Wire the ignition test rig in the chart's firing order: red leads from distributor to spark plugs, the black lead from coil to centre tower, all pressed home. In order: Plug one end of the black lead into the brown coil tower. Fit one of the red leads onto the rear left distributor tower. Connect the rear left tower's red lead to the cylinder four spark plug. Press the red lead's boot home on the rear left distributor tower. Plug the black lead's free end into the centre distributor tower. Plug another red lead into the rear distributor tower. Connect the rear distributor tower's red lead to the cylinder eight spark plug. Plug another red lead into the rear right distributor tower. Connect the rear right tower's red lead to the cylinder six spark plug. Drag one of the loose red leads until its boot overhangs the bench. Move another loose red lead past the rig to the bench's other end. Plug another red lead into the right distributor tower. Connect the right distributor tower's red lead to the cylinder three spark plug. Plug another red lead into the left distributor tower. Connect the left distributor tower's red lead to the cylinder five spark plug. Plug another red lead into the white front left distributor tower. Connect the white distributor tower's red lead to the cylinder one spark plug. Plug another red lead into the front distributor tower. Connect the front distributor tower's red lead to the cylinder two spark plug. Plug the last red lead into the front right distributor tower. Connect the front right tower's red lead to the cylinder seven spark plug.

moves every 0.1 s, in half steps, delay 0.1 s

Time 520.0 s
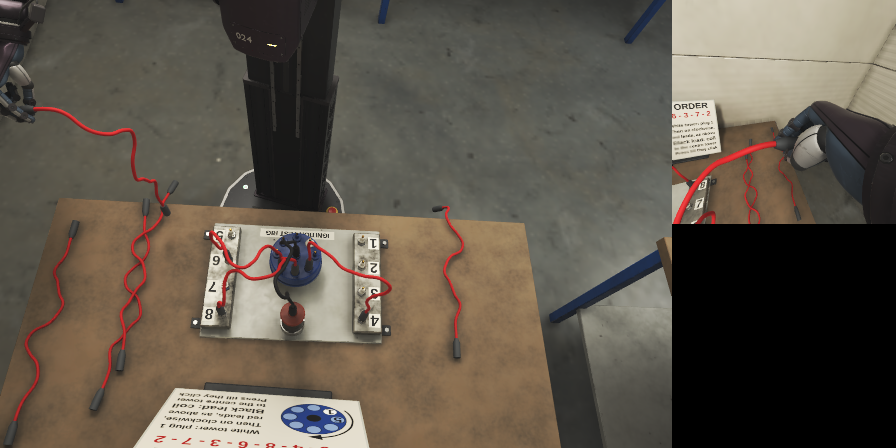C564 R379680380540582459435493424000t499538599i517547606m505547606r492534556l482533550e359668478

R451514434494532493500
R453514435492534494500
R453514435490534493500
R455516434489536495500
R456516432489534495500
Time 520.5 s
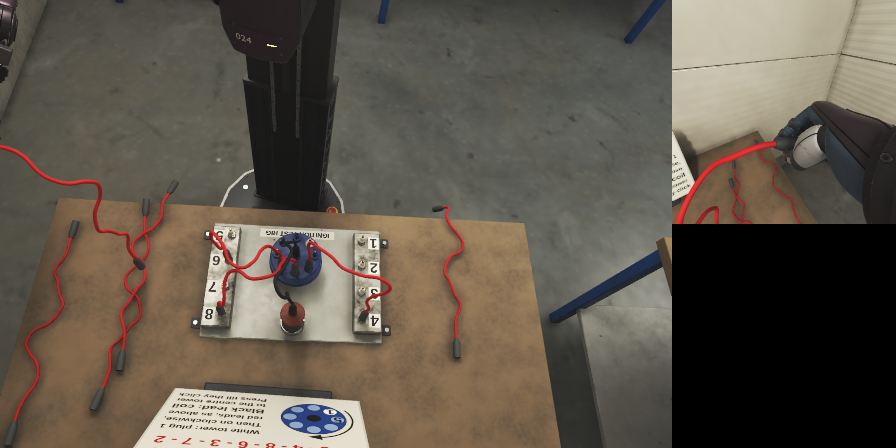C564 R368683365532578446418494443000t499538599i517547606m505547606r492534556l482533550e359671467

R459516431489532495500
R460516429489530495500e512512440
R461516430488526497500
R461516430492516499500
R461518430496508500500
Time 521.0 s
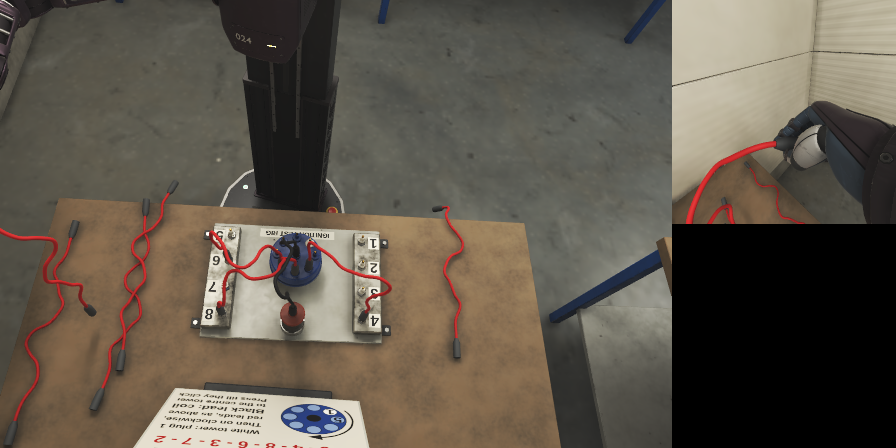C564 R357688347520571433407493465000t499538599i517547606m505547606r492534556l482533550e362675452

R460520427
R461524430
R466536434
R472546446
R483558466
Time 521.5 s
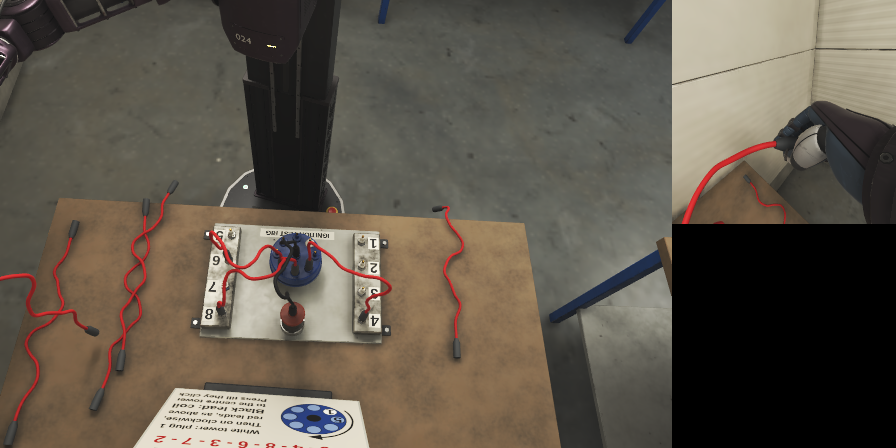C564 R346697328519571432406493466000t499538599i517547606m505547606r492534556l482533550e371678432

R496564489
R509556524e488524527
R518544552
R525532575
R532530585
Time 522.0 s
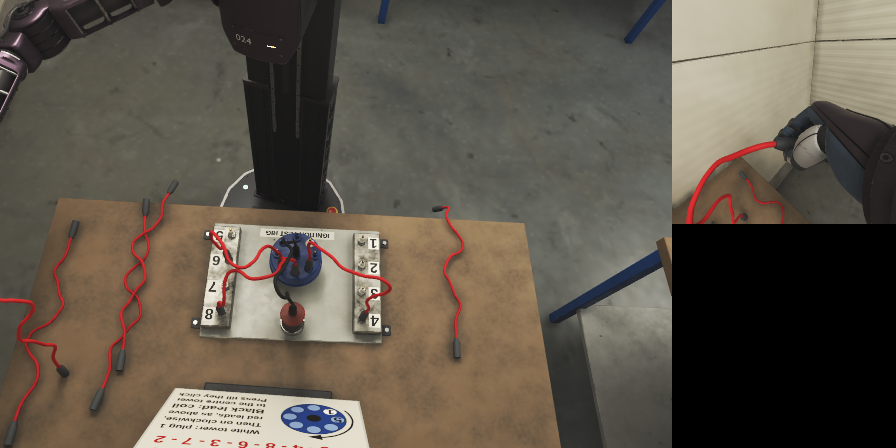C564 R347709332518571432406493467000t499538599i517547606m505547606r492534556l482533550e370683436

R534530586504502500500
R535530584510504502500
R535532584512504503500
R532536585514504504500
R530540584514504504500e487486558
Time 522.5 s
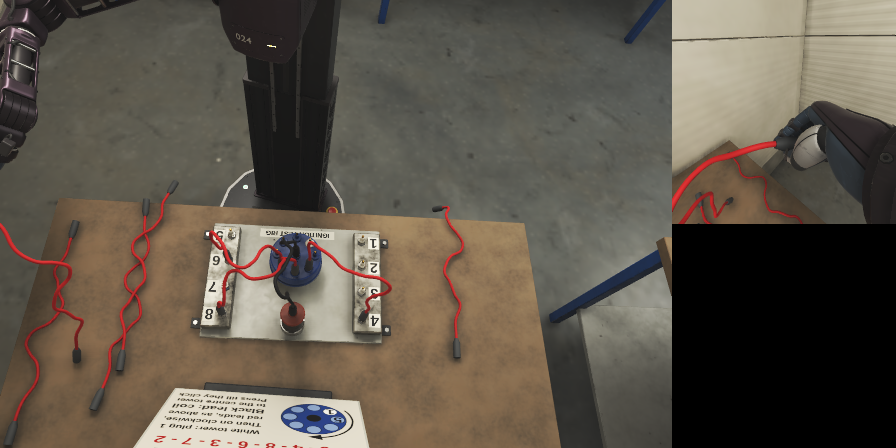C564 R354717353515575435405492469000t499538599i517547606m505547606r492534556l482533550e363686455

R527542580515504505500
R526546578515504505500
R525552575516504503500
R522558573516506503500
R518560572518506504500
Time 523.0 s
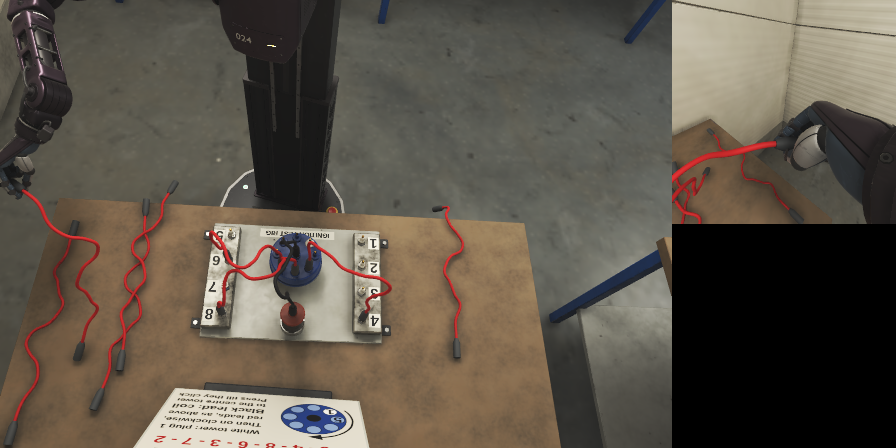C564 R359729373509582444404492472000t499538599i517547606m505547606r492534556l482533550e361684468

R515564568517506506500
R517568565518506504500
R514568561516506503500
R512568560518504504500
R510570560517504506500
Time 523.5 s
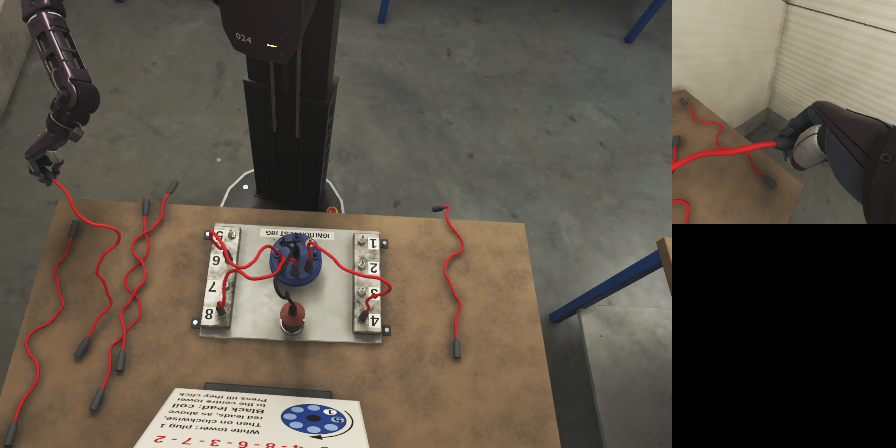C564 R362746390504590456403492476000t499538599i517547606m505547606r492534556l482533550e361685474

R509572559518506504500
R508574556516506503500
R506576555516506503500
R505576553516504503500
R503576552516504503500e508524493
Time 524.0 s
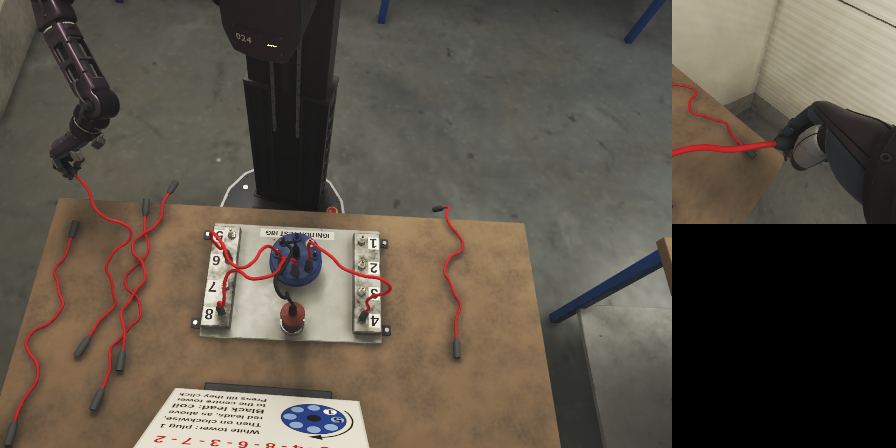C564 R364765405499595469402492479000t499538599i517547606m505547606r492534556l482533550e362690475

R499576550516504503500
R500580548516504503500
R498580548514504502500
R498580548514504502500
R497580545514504502500
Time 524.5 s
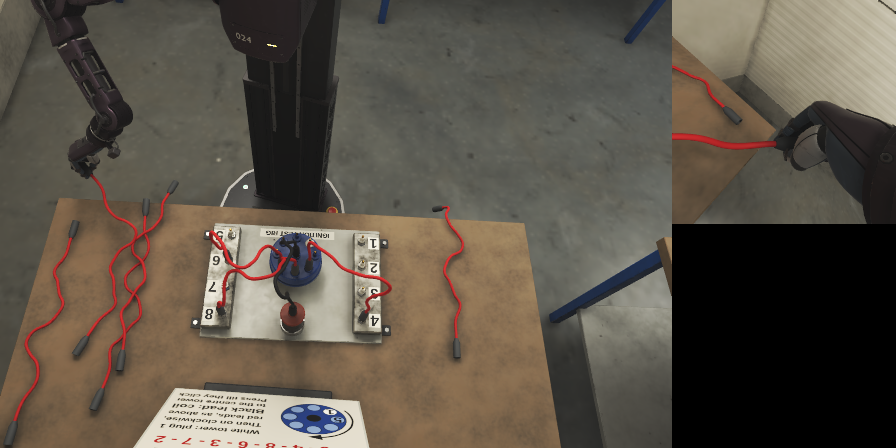C564 R363785418496598482402493482000t499538599i517547606m505547606r492534556l482533550e365697474

R495582544513504501500
R494584541508504501500e521544488
R493584539
R497578527502500501500
R501572522
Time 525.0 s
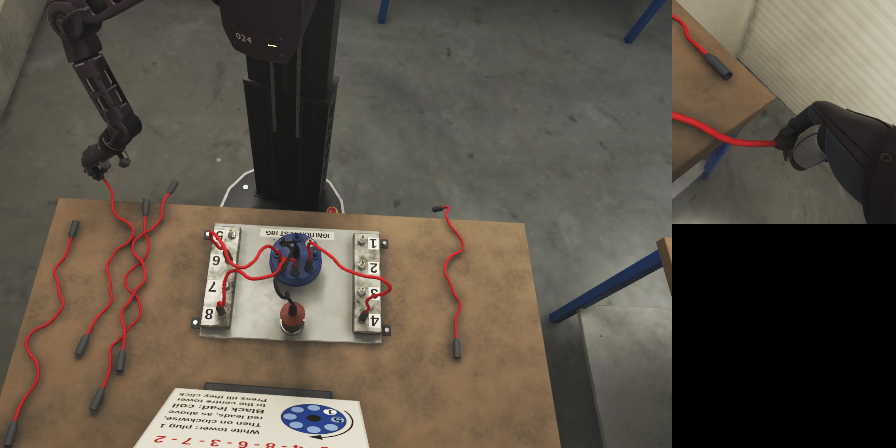C564 R361808429495599490402493484000t499538599i517547606m505547606r492534556l482533550e371711471

R501546512
R502524505
R499508502t505514493i500494498m499492496
R500504500m499490495
hold
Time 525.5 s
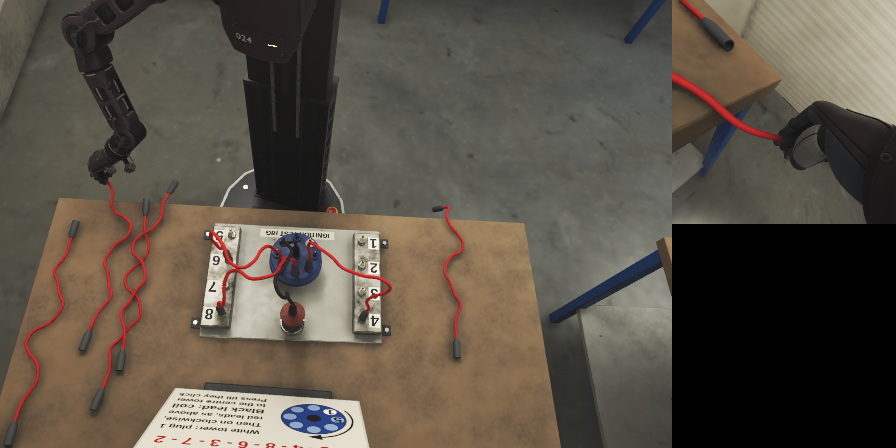C564 R361815430495599490402493483000t501541598i518545605m505546606r492534556l482533550e374715470

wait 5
R500498500
hold
hold
hold
Rt503507497i500498499m500495498
Rt501500500i500499500m500499500
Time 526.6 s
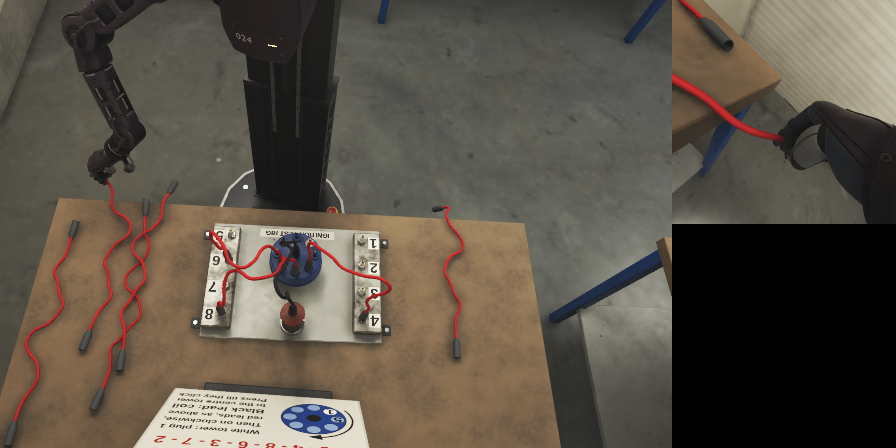C564 R360815430495599490402493483000t500541598i518545605m505545605r492534556l482533550e374715470

Rt500498500i500502500m500502500
Rt500496500i500504500m500504500
Rt503488502i499514500m500512499
Rt507475505i500518500m500518500
Rt509478505i501516500
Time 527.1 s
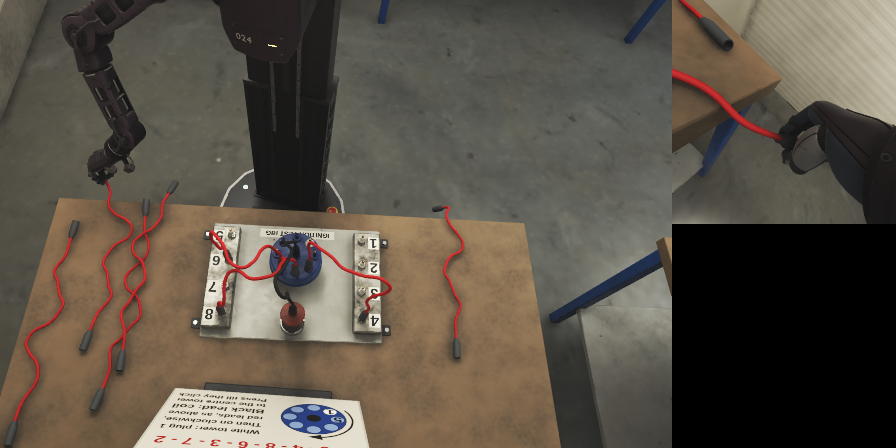C564 R360815430495599490402493483009t502532600i518553606m505554605r492534556l482533550e374715470

Rt508485503i502508500
Rt505495501i502503500
Rt503499501
hold
hold
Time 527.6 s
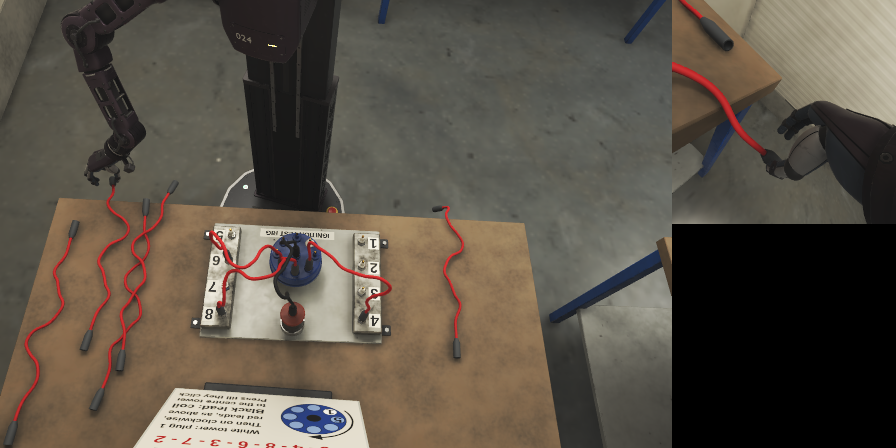C564 R360815430495599490402493483039t511513604i520565605m505565606r492534556l482533550e374715470

R502480501t501500500
R505444504
R504420511
R503420519e464436526
R504432521
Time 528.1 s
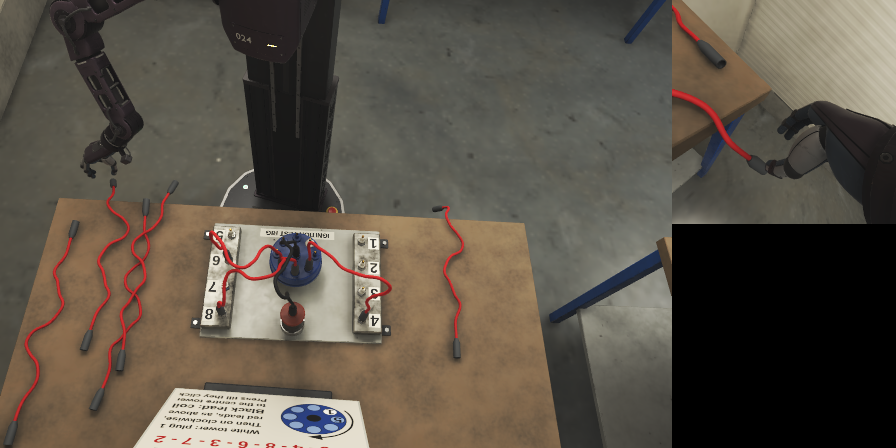C564 R361802432495599490402493483039t512513605i520565605m505565606r492534556l482533550e368706475

R504444521
R505460518
R502478510
hold
R499500502
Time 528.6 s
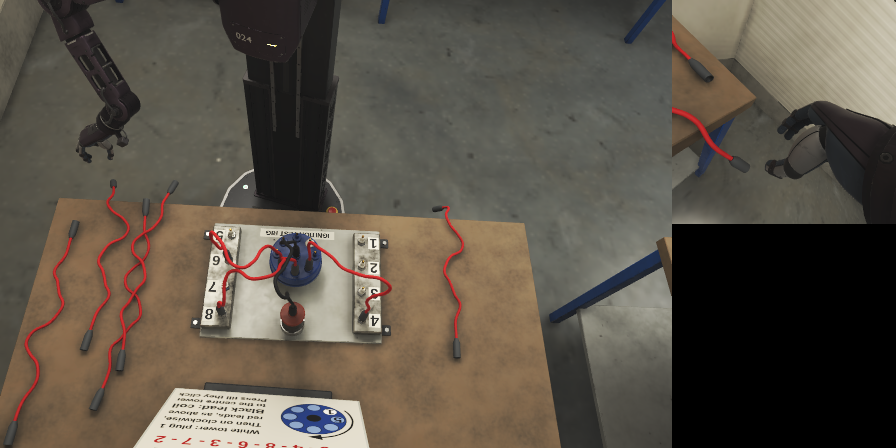C564 R361794436495599490402493483039t512513605i520565605m505565606r492534556l482533550e365699479

hold
hold
hold
hold
hold
